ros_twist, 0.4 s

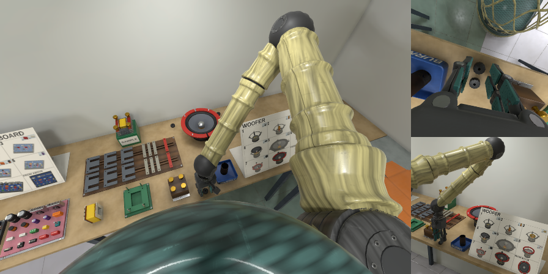R 421 -128 46, 1 0 -100, -3 100 0, 39. Base. Head -19 52. Camera 121 -25 848, 58 -20 -79, -33 -94 0

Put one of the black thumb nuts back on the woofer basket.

twist: {linear: {x: 0.002, y: 0.000, z: -0.056}, angular: {x: 0.00, y: 0.00, z: 0.00}}
gripper: {position: 0.039}
cmd_vel: {linear: {x: 0.000, y: 0.000}, angular: {z: 0.000}}
head: {pan: 0.00, tilt: 0.00}
